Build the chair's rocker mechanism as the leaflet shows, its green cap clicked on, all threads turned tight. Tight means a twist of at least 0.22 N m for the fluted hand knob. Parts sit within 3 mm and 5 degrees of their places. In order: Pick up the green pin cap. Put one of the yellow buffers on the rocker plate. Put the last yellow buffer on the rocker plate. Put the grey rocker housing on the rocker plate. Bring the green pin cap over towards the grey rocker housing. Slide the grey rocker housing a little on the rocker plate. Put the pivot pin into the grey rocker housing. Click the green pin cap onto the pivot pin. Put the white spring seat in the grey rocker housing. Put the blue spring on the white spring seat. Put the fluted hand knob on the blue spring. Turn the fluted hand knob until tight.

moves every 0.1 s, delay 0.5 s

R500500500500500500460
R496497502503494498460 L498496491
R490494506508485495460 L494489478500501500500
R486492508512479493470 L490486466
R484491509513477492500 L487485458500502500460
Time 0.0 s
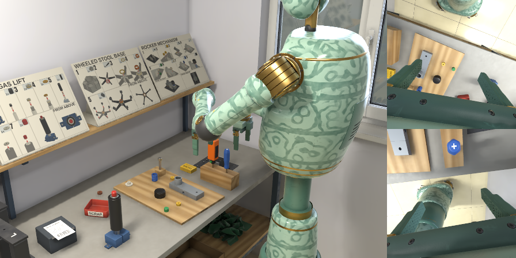C523 R564725737500600501552499585110e613671683 L517704678500600499448499415110e520648606

R483490509513476492500e496498510 L486485454500502500460
R482490510513475492500e497498510 L486485453499502500480
R483490510513476492500e497498508 L486486453499502499500
R482489511513476492500 L486486452499503499500
R482490510513476492500 L486487453500503500500
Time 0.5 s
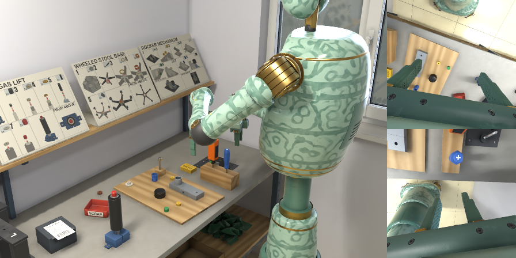C523 R559722740508598517526482595039e611670685 L513699665499600500446499416080e514648593

R481489509513476493500 L486487453500502500500
R481489509513476493500 L486487453499502499500e499486456
R480489509513475492500 L486487453499503499500
R480489509513475492500 L486488453499503500500
R480489509513476492500e503499511 L486488452499503500500
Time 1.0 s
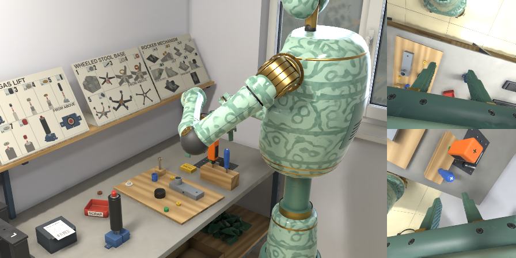C523 R549716746509589544477458588039e609669690 L505691640499600500442500418060e507643568

R480489508512476492500 L486489452500503500500
R479489508512476493500 L486489453500502500500
R479489508513476493500 L486489453500502500500
R479490507513476492500 L486490453499503500500
R480490507512476492500 L486492454
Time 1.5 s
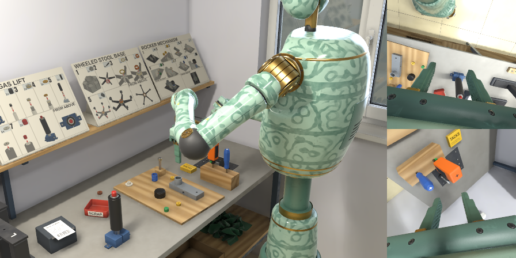C523 R539711750497577564438448559039e608669692 L498685617500600500439500421060e508636548

R479490507512475493500e508496518 L486494454500501500500
R479490506512476493500e507495520 L488497460500502500500
R481490506512478493500 L490502469
R486493504508484495500 L493504481
R494497502503493498500 L497502492
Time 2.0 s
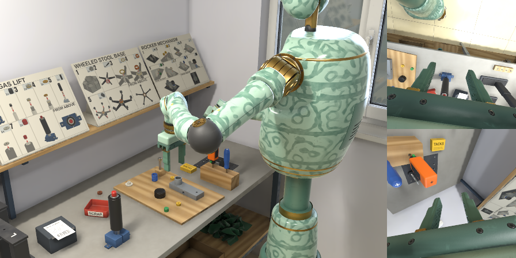C523 R527705754476562575413452512039e610668698 L490679591500600500435500424060e514620525

L500500498
hold
R501499500
hold
hold
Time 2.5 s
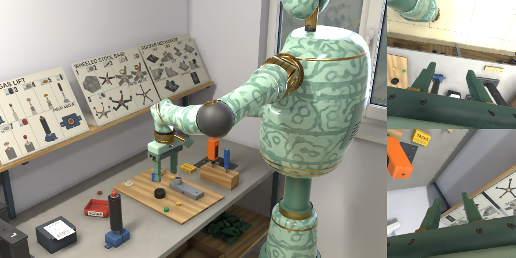C523 R517701757456552573411465471039e612666706 L485679574500600500434500425060e520604514

hold
R501499500
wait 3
R499499500501499500500
R496495500504496499500
R491489499510492496500e499500500
R484481498517487493500e496500498
R477474494525482490500e495499498
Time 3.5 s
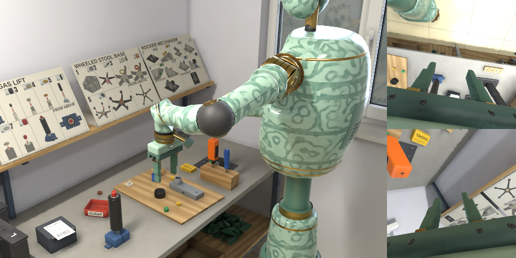C523 R517701757455552573411465470039e613666707 L485679574500600500434500425060e520603514

R472468489532478487500e494499498
R467463481539475484500e494499497
R463458472547473481500e493499497
R460456460556472479500e491499496
R460458447563472478500e491498496
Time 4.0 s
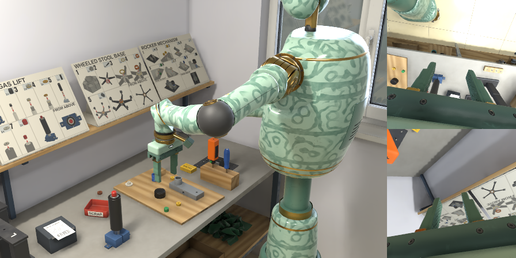C523 R512694756447541575415480451039e612666707 L485679574500600500434500425060e520603514

R461462434571472477500e490498496
R465472424577474478500e490497497
R470484415583475480500e489497497
R477498413587476483500
R484512415591477486500
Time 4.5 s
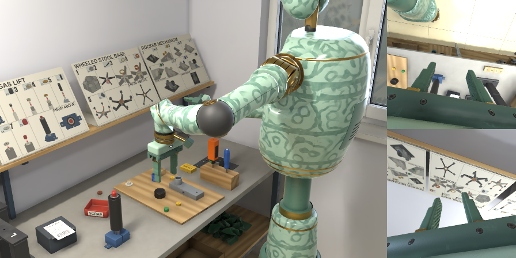C523 R490671737417499556460572443039e607665705 L485679574500600500434500425060e520603514

R492526422593477489500
R498537434595477493500
R503545451593476496500e488494499
R506548469591476497500e489495497
R507545486587475497500e489495497
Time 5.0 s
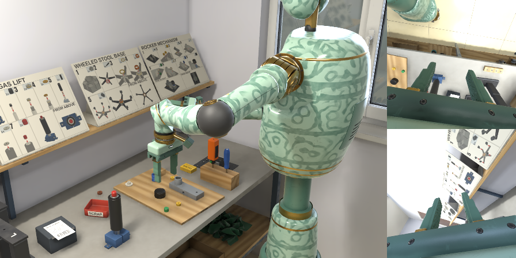C523 R475665697401489502493577563039e602663703 L485679574500600500434500425060e520603514

R507539502582477497500e489495497
R505530514577478497500e490495496
R504520521571480495500e491495495
R503510524564482494500e491496496
R502502526557485494500e493497496
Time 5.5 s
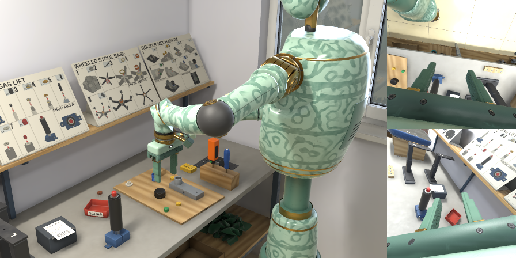C523 R475687670409532474458429557039e595661700 L485679574500600500434500425060e520603514

R501497525548489495500e494497496
R500493520539492496500e495497496
R500492516531494496500e496498497
R501493511521496497500e497499498
R501495506512498498500e499500498
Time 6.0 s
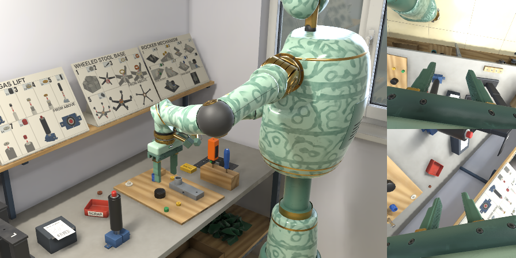C523 R477699679419558506454444431039e590659698 L485679574500600500434500425060e520603514

R500498502
hold
hold
hold
R501501500500500500500 L501500500
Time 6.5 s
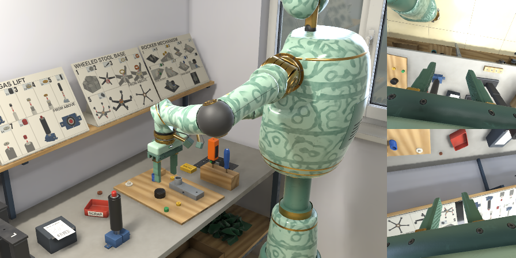C523 R477696689421553530463498407039e588657697 L485679574500600500434500425060e520603514

R501503500e500504501 L501503500e500505500
R501507500e500508501 L501508500e500510500
R500512500e499513501 L500513500e500513500
R500516500e499516501 L500516500e500515500
R500520500e500519501 L500519500e500519500
R500523500e499520500 L501523500e499521500
R500525500e499521499 L500525500e499522501
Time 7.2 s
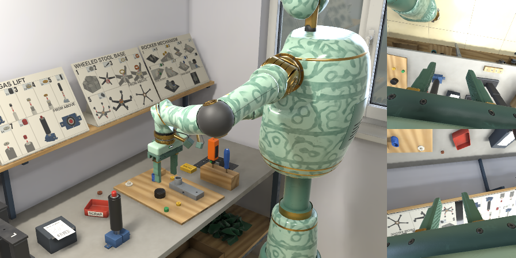C523 R477696689421553531463500407039e588658696 L485680574500600500434500425060e521604514

R500522500e500521500 L500522500e499521501
R501520500e500521501 L501520501e499520500
R501521500e500521501 L501521501e499520500
R501521500e499521501 L500520500e499519500
R500519500e500521501 L500519499e500518500
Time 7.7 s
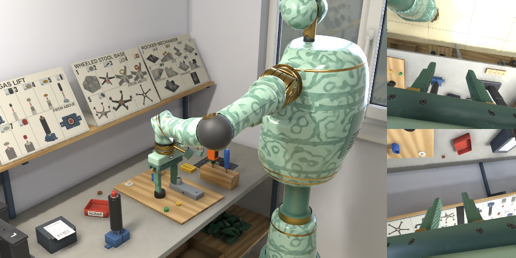C523 R477707689421553531463500407039e587667697 L485690574500600500434500425060e520613514

R500519500e500521501 L501520500e499518500
R500519500e500521501 L501519500e499518500
R501521501e499521501 L500520500e499519500
R501520501e500521501 L500520500e499518501
R500519500e499521501 L500519500e499518501
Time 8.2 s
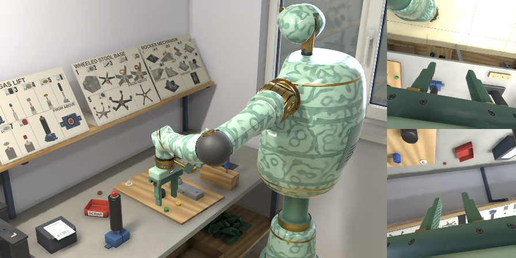C523 R477719689421553531463500407039e587679697 L485702574500600500434500425060e520625515

R500519499e499521501 L500519500e499517500
R500518500e499521501 L501518500e498516500
R500520500e499521501 L501519500e498517501
R501520500e499522501 L501520500e498517501
R501520500e500522501 L500520500e498518501
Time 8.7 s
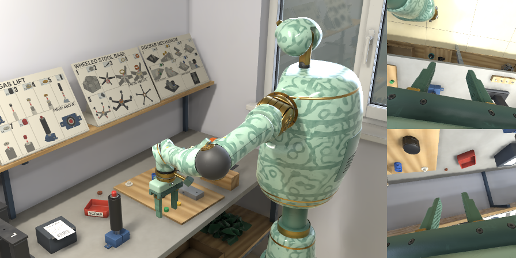C523 R477731689421553531463500407039e587692698 L485714574500600500434500425060e519637515

R500520500e499521501 L500520500e498517501
R500518500e499521502 L501519500500500499500e498515501
R500519500e499522502 L500519500e498516501
R500520500e499523502 L500519500e498516501
R500521500e499523502 L501521500e498516501
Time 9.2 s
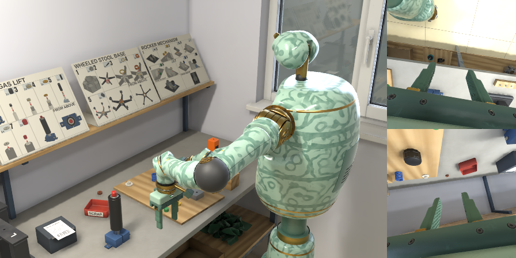C523 R477741689421553531463500407039e587702698 L485724574500600500434500425060e519644515

R501521500e500523501 L500521500e498516501
R501518500e500522502 L500519500e498513501
R501518500e499522502 L501518500e497513501
R500517500e499522502 L501517500e498511501
R500514501e499522502 L500514500e498508501
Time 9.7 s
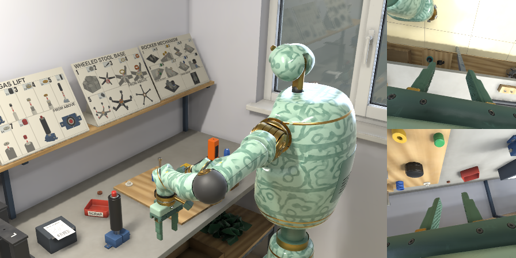C523 R477753689421553531463500407039e586717699 L485736574501600500434500425060e517655515

R500510501e499518502 L501511500500500500500e498506501
R500505500e499510502 L500505501e499502501
Le499499500
hold
hold
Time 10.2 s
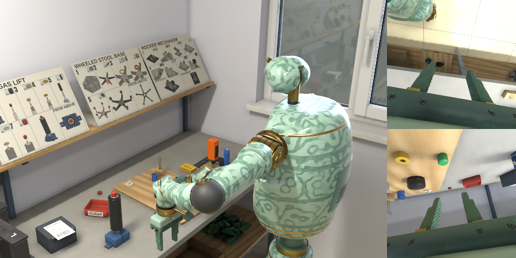C523 R477763689421553531463500407039e586729701 L485747574501600500434500425060e516662516

hold
R501505500500495500500
R501510501500491499500
R501512501500488499500
R500512500500487500500
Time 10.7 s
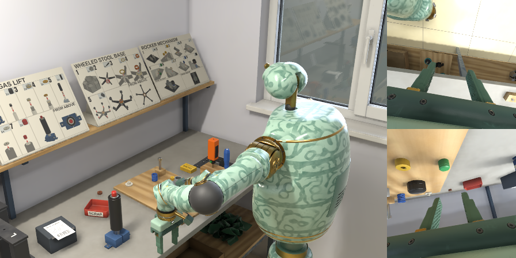C523 R477765689421553531463500407039e586731701 L485749574500600500434500425060e515662517

R500512500500488501500
R501511499500490501500
R501506499500494500500
hold
R500501500
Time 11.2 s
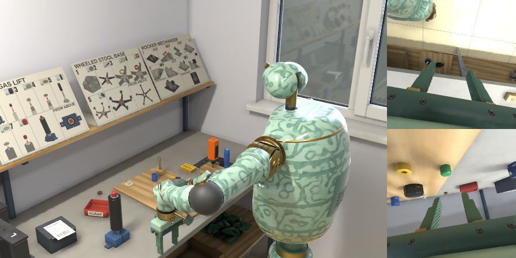C523 R477769689419554522474500403039e587730706 L485749574500600500434500425060e515662517

hold
hold
R500509500
R499518501499500500500
R500520500
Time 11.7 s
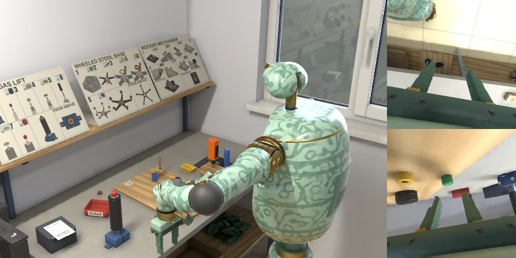C523 R477773689416553510488500401039e588728712 L485749574500600500434500425060e515662517

R501516500
R501510500
R500504500
hold
hold
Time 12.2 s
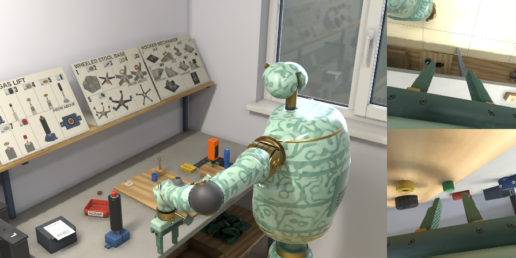C523 R477777689416553510488500401039e587729710 L485749574500600500434500425060e515662517

R500499500500499500470
hold
hold
R501500500
hold
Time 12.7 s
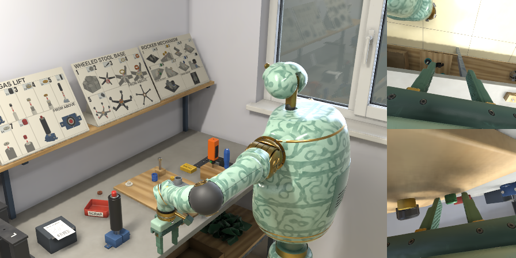C523 R477782689416553510488500401039e587729708 L485749574500600500434500425060e515662517

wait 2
R504490499497502500500
R509480497492503498500
R521477492485506495500
R532479488478509492500
R536484486474511490500
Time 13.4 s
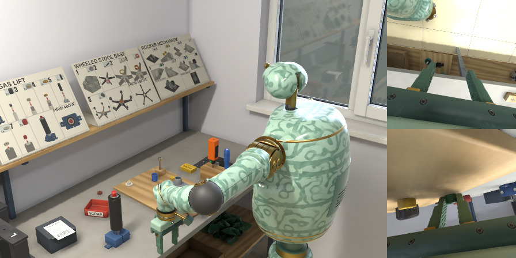C523 R477782689416553509489500401020e587729708 L485749574500600500434500425060e515662517

R536487486473512489500
R534490486474513488500
R533491486475514487500
R533492487476515486500
R533493487476515486500e518510488
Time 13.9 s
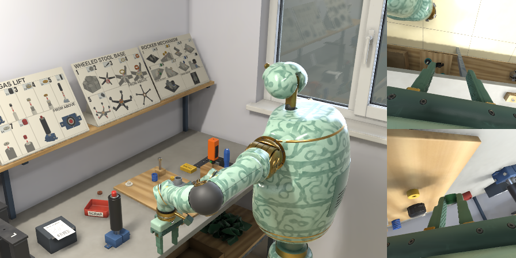C523 R488772685421562503477475406020e594731714 L485749574500600500434500425060e515662517

R532494487477515485500
R532493486477516484500
R532493486478517483500
R533494487479517483500
R534495487480517482500
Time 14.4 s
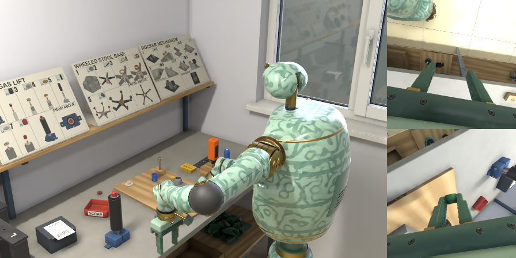C523 R506767678436576488446445436020e606735713 L485749574500600500434500425060e515662517

R535495486481518481500
R536495485482518480500
R538495484482518479500e514504490
R540496484483517479500e517503492
R541498484485516479500e520501496
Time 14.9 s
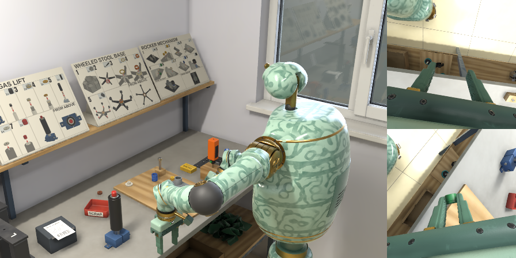C523 R526763670455584470415450486020e616740706 L485749574500600500434500425060e515662517

R535503487489513482500e519500497
R527507490492510487500
R515506494495505492500
hold
R500500499
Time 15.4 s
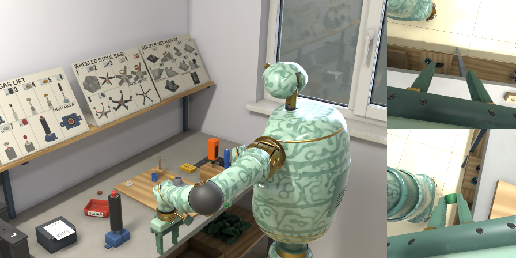C523 R544761663472586456405482524020e623742702 L485749574500600500434500425060e515662517

hold
hold
hold
B501499499
B504497495
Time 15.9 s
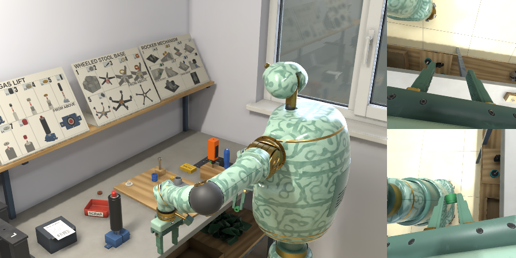C523 R554763659481585450407501536020e630741701 L485749574500600500434500425060e515662517

B507494489
B511490483
B516486478
B519483473
B521480468
B525477463
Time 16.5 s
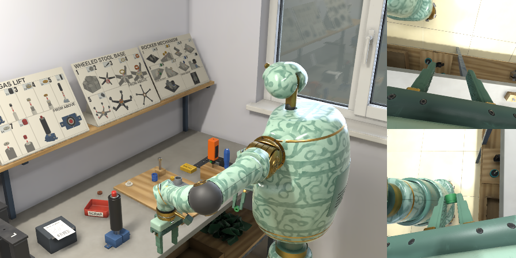C523 R554763660481585451407500537020e630741702 L484749576500600500433500426060e513662520

R501500501 B528474460
B529472457
B531471454
B532470453
B533469451
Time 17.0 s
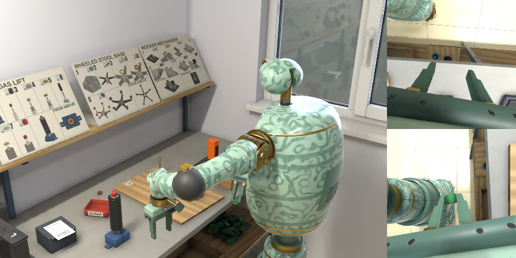C523 R554763676476585453411501545020e634741710 L477749598500600500427500432060e502662538

B533469451
B533468450
B532469452
B531470454
B530472456
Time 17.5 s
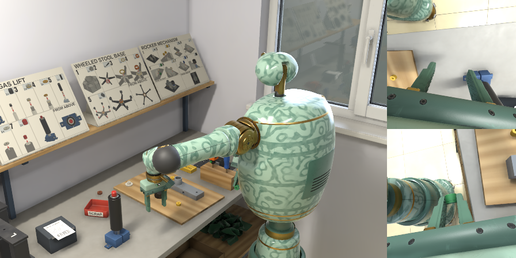C523 R559763709468585458421501561020e645741730 L469749647500600500415500447060e481662588

B528474458
B525476462
B523479466
B520482471
B517485477
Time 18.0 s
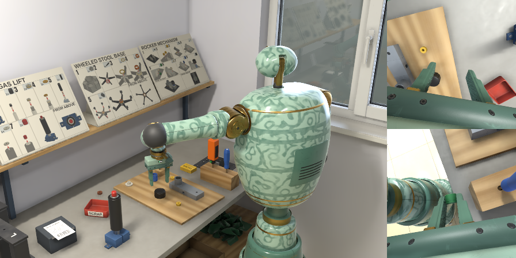C523 R569763737461585464432501573020e656741742 L470749691500600500408500462060e473662626

B513488482
B509492487
B505496492
L499500498501500500500
hold
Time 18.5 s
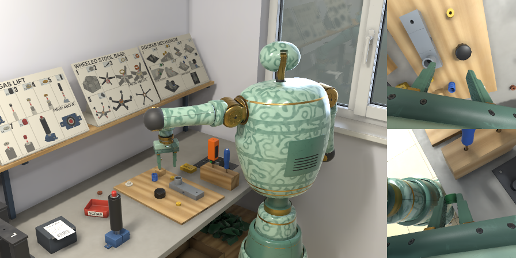C523 R581763759457585469443501582020e667741751 L477749727500600499403500475060e470662662

hold
hold
hold
hold
L501504507502502500500
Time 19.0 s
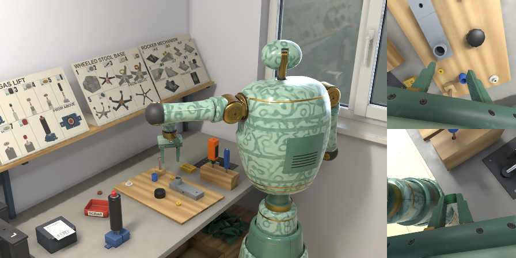C523 R585763765455585471447501585020e671741754 L479749737500600500402500479060e470661673

L502510516505504500480
L503516523509507500500
L504521528512509500500
L503522528513510500500
L503522526513511501500
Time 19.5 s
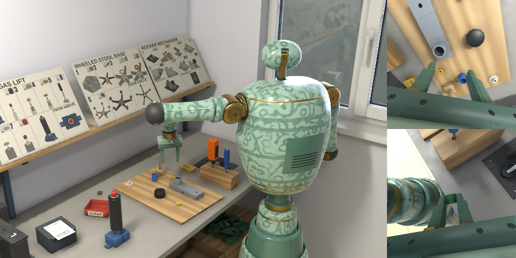C523 R585763765455585471447501584020e671741754 L479749737500600500402500479060e470661673

L504523526513511502500
L503524525513510502500
L502524520511508502500
L502521515509506502500
L501513508
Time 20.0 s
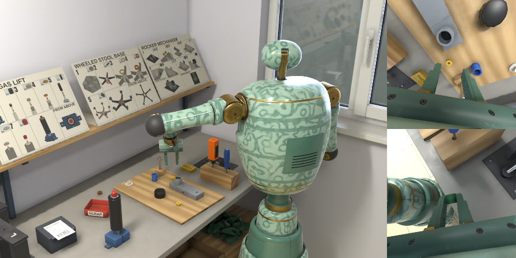C523 R585763765455585471447500584020e671741754 L481758750502599517400503493040e470676674

L501504502
hold
hold
L497512500
L495523499
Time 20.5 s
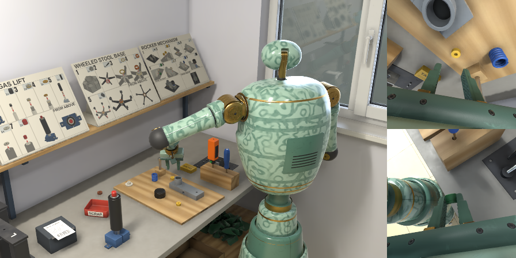C523 R585763765455585471447500584020e671741754 L483771762504593536401500510040e474691676

L496525499
L498522499501500500500
L499513500
L500505500500500500500
hold
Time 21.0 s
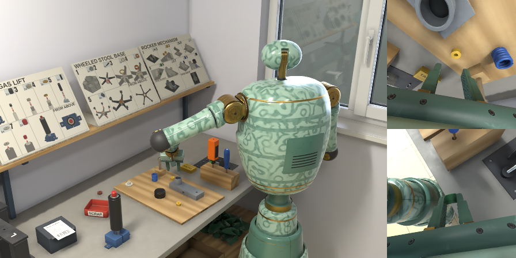C523 R585763765455585471447500584020e671741754 L482776762504593537401500511040e475695676

hold
L500499500500500500472
hold
hold
hold
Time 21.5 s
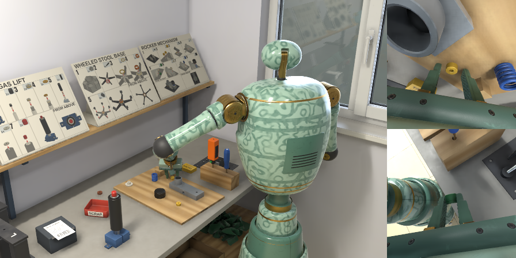C523 R585763765455585471447500584020e671741754 L481784762504593538401500511040e477700677

hold
hold
L503490502
L506481507500502500500
L515480518499505500500
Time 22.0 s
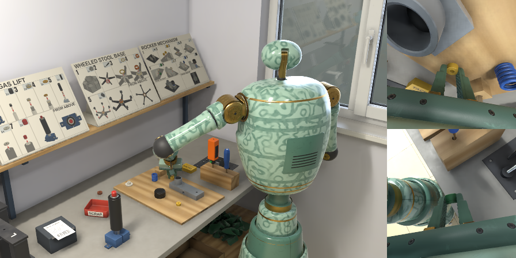C523 R585763765455585471446501584020e671741754 L481784762504593537401500511020e477700677

L524484529499507500500
L529489536500509501500
L531492538500510500500
L531495539500511500500
L530497539500511500500
L532498539500512500500
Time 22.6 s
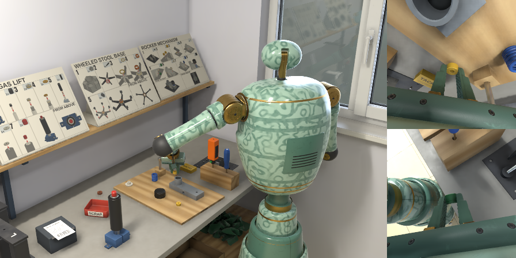C523 R585763765455585471447500584020e671741754 L486777768506593537401500516020e476699679

L532499539500512500500
L532501539500511500500
L532502539501511500500
L531504538501510500500
L529507537501509500500
